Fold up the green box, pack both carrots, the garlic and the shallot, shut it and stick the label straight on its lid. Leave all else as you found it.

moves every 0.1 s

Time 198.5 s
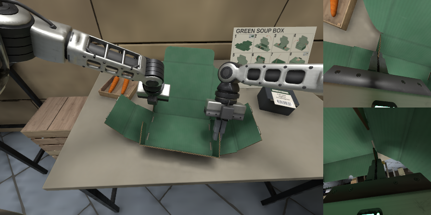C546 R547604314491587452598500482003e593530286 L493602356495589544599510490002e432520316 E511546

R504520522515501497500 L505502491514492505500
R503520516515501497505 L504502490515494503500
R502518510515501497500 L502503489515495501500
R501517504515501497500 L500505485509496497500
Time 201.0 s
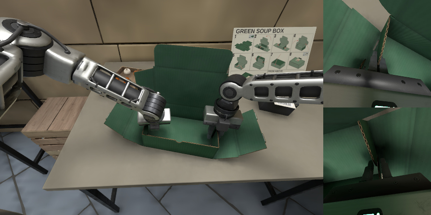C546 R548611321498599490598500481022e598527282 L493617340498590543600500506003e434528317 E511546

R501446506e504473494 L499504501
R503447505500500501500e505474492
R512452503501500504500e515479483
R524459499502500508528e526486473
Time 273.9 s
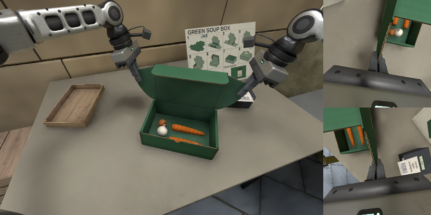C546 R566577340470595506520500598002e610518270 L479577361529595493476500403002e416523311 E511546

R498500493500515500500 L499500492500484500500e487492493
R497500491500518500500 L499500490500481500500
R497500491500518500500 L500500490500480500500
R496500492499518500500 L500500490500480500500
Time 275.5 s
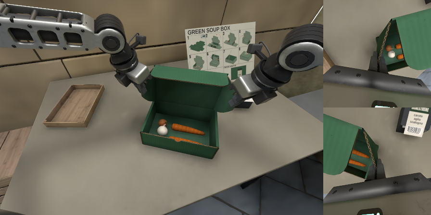C546 R556577328492594534596498529002e612506263 L484578345520594529578503437002e406514304 E511546

R490503494504517500500 L507504490507482497500
R490504494504517501500 L507505490507483497500
R490504494504518501500 L508505491507483496500
R489504495505517501500 L508506492508483495500
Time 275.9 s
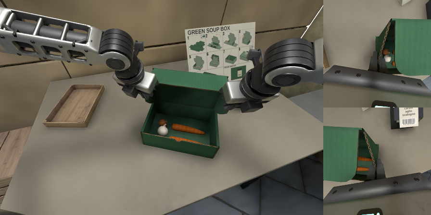C546 R551579326502590543600496503002e608504267 L487580340516589542592503460002e409514306 E511546

R489505495506517501500 L507508492509484495500
R489506495506516502500 L506510492511486495500
R490506495507515502500 L504512491512488494500
R491508495509513502500e484502515 L501515491515493495500
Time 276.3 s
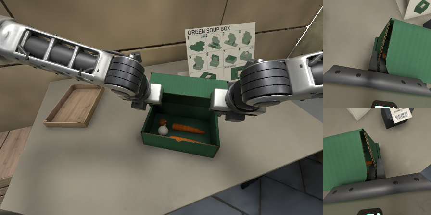C546 R547581324512584553598499479002e602504274 L490582337513580559598498481002e414517309 E511546

R493509494511510501500 L498518490517498496500
R495512493513506499500 L498521491517500497500e509522508
R496514493514504498500 L498521492516501497500
R497516493514503498500 L499516494509501499500
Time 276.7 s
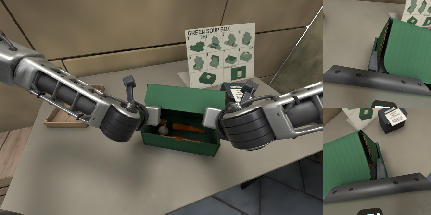C546 R545587321519568570596502472003e595510281 L489589334517560578598495482002e417527312 E511546

R498515494513502498500e486528516 L500509497502500501514
R498509497508501499500e493521509
L500503499497500501500
R500500500501500499500
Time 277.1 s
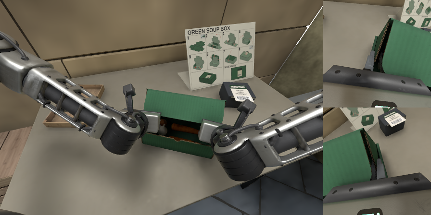C546 R544590319521559578595504471002e591517285 L490590333517558580598496482017e419529312 E511546

L499500499
L498500492495500501500
L497499484492500502500
L496498479490499503500e502490500
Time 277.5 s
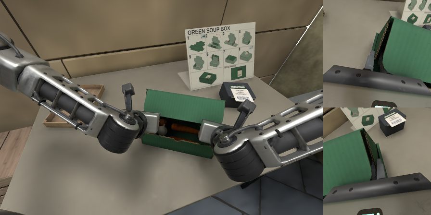C546 R544590319521559578596504471002e591517285 L489590329516563576598496482017e418528312 E511546

L495498480489498505528e503489501
L493498485488499507500
L490497491489501507500
L489496493489502507500
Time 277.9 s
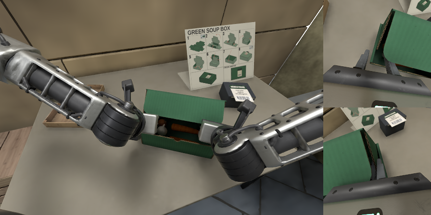C546 R544590319521559578596504471002e591517285 L486589323510576564598502483045e417523311 E511546

L488495494489503507500
L489495494490504506500
L489495494491505505500
L489494494492506505500
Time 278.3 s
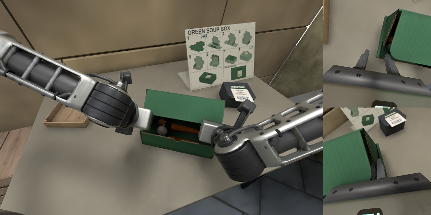C546 R544590319521559578596504471002e592517285 L481587320506586551597508476045e411518308 E511546

L489494494492507505500
L491492495493510504500
L494489497495514502500e481491485
L495488497495515501500
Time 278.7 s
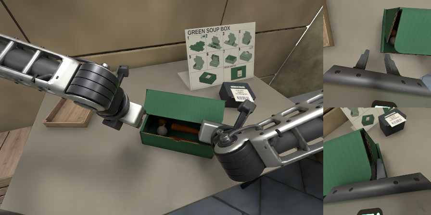C546 R544590319521559578596504471002e592517285 L477583318508591542591510460045e403515302 E511546

L495488497495515502500
L498487500498514502500
L501487501501512501500
L502487501502511500500
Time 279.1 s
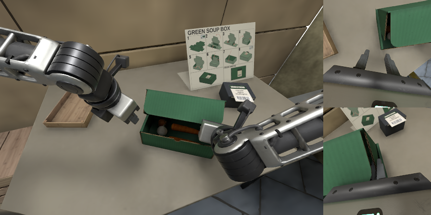C546 R544590319521559578596504471002e592517285 L476578317514592536581510442045e397513297 E511546

L502486501502511500500
L506481503504513501500
L511478504507515502500
L517480505506515503500
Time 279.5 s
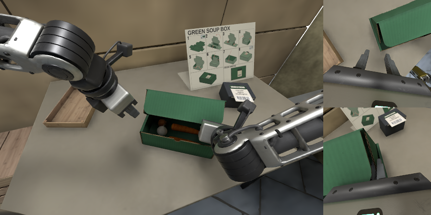C546 R544590319521559578596504471002e592517285 L479570318520590539568516428045e396511295 E511546

L521484507503516504500e517484508
L524489508499516506500e523486513
L525492507496516508500e527488516
L526493507495517508500e530489516
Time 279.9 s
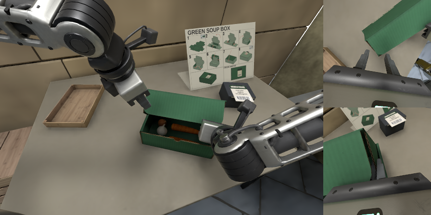C546 R544590319521559578596504471002e592517285 L489564321521592533547520414045e406505300 E511546

L526492507496517508500
L526492507496516508500
L526493507496516508500
L526493507496517508500
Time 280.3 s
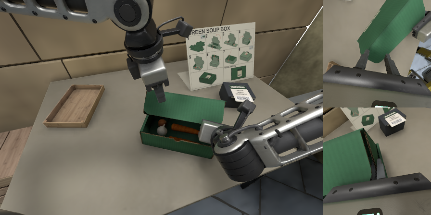C546 R544590319521559578596504471002e591517285 L500561324516596522522518404045e420501307 E511546

L526494507496517508500
L526498506496516508500
L524503505496516508500
L518513503496517508500
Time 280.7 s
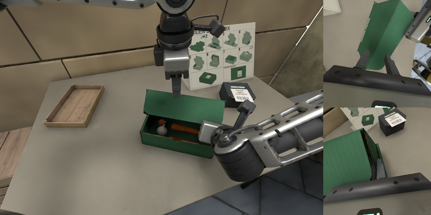C546 R544590319521559578596504471002e591517285 L511560327508599512495513401045e435502311 E511546

L511522501496516508500
L505526501497511506500e516510505
L502524501499506503500
L500514501
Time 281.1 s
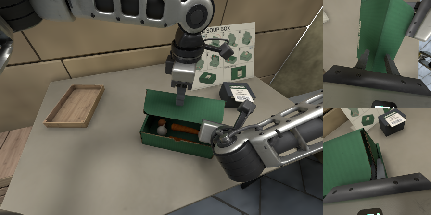C546 R544590319521559578596504471002e591517286 L515569327501600507477507403045e443506314 E511546

hold
L500506501500500500500
hold
hold
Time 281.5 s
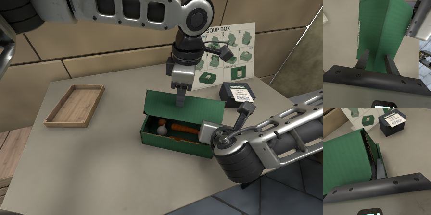C546 R544591319521558578596504471002e591518286 L515570327501600507476507403045e443507314 E511546

hold
R500499500500501500514
hold
hold
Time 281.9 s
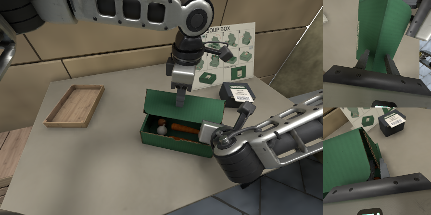C546 R544590319522558578596504471016e591518286 L515570327501600506476507403045e443507314 E511546

R499499500499500500500
R498499496497500501500
R496498488494500502500
R494498481492500503500
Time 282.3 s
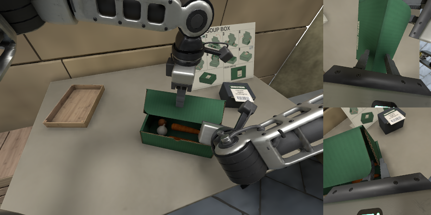C546 R543590316520563575596504471016e592517285 L515571327501600507476507403045e443507314 E511546

R493498479490500503500
R498499481491501501500e500492498
R508499485494504496500e497493500
R514498488496506493500e496496501
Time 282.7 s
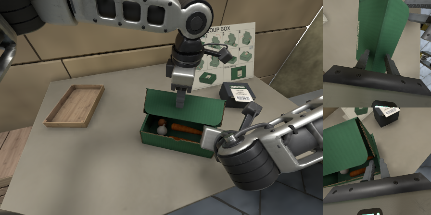C546 R544589308524570567594499467016e592514285 L515571327501600507476507403045e443507314 E511546

R515497489496507493500e496497501
R514497489496507493500
R514498489496506492500
R515498489496506491500
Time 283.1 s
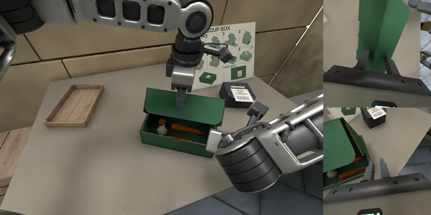C546 R550588303538570560590486459016e590513285 L515571327501600507476507403045e443507314 E511546

R515497489496507491500
R511498491497505493500
R505500496499502497500
R502500499 L500500500
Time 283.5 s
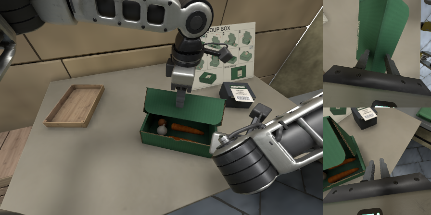C546 R554587300547569555586478454016e589513286 L515571327501600507476507403045e443507314 E511546

hold
hold
R508500502498497493514 L499510498506500499500
R517499504496493486500e497491499 L497519496512500497500
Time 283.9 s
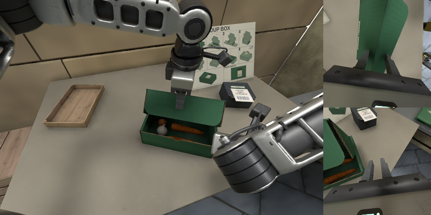C546 R557587301550566556586471457030e589513286 L514573327503599513476513404045e443507314 E511546

R517499504496493487500e497490498 L496522492515500496500
R513499504497494490500 L496521490516500496500
R511499503498495491500 L497521489517500497500
R510499503498495491500 L497521489517500497500e509497500
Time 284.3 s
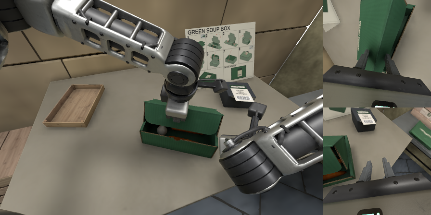C546 R563586303555560558583456467030e588509285 L513582322508592537478538410045e441506313 E511546

R510500503498495491500 L497521490517500496500e513500501
R511500503498495492500 L497521491515500496500e515506503
R511499503497495492500 L498520491506500498500e510510504
R511499503497495491500 L498518492497500501500e505510503
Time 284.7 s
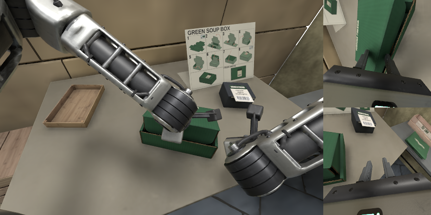C546 R567586304558555560579444475030e587508285 L512590319512585551480553417045e447508314 E511546

R514500505497493488500 L498515494489500503500e498507502
R519500506496490486500 L498511495484500504500
R520500507495489485500e507498496 L499509496482500504500
R519501507496489486500e526514491 L499509497482500504500
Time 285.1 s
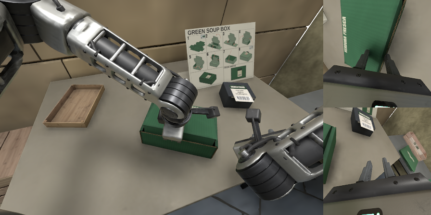C546 R575586307559547566568428490030e588506284 L512595316507595531477532408045e445511315 E511546

R516501507500490490500e537526486 L499509497482500505500
R513501505505492494500e537531484 L500509498482500505500
R510501504508493496500e534532482 L500510499483500504500
R510501505507493497500e532529477 L499507500484500503500
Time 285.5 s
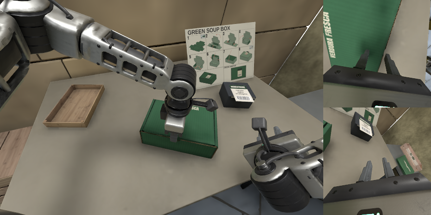C546 R581587309555537575562422493030e603518277 L511598316501600506476506403045e444516316 E511546

R510501505504492497500e532521472 L496488505490500502500
R510501505501490496500e532513467 L490471511496500501480
R509501504499489496500e528510464 L478473518500500500500
R509501505498490496500e527507462 L465487523
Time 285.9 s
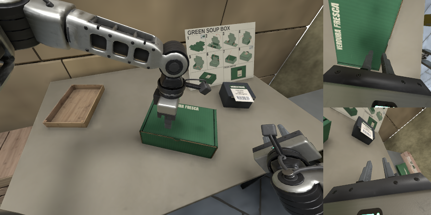C546 R585587311545534583558419501030e616525264 L504590321500600500476500403025e437514315 E511546

R509500506496489496500e524503458 L460496526
R509500505494489497500e522500455 L459498526
R509501504492489497500e519501453 L459498526
R510501505493488496500e515502453 L462498525
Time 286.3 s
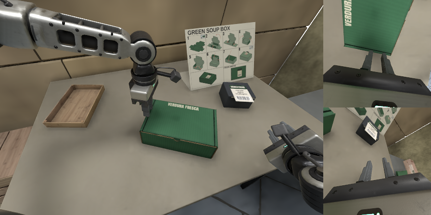C546 R589587313533540586552417518030e626526245 L486589333500600500476500403025e422514312 E511546

R514502507495487493500e511504455 L477499515
R518502509497486489500e508509457 L493499505
R520502509498486487500e505512460
R519503509499486487500e501510465
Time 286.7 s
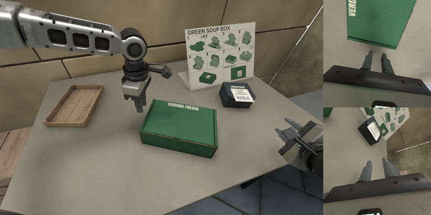C546 R597588317522539589533411531030e629529226 L483588335500600500476500403025e418514310 E511546

R518502510499486488500e499508471
R519502510499487488500e498506477
R520503509499487487500e498504482
R518502509499487488500
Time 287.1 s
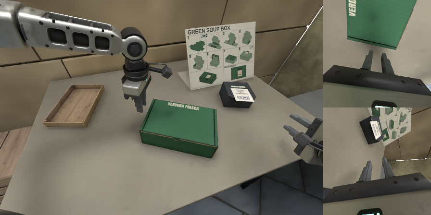C546 R605589321511537592509407536030e629532216 L483588335500600500476500403025e418514310 E511546

R511501506499492493500
hold
hold
R499500500500500500500
R498501502
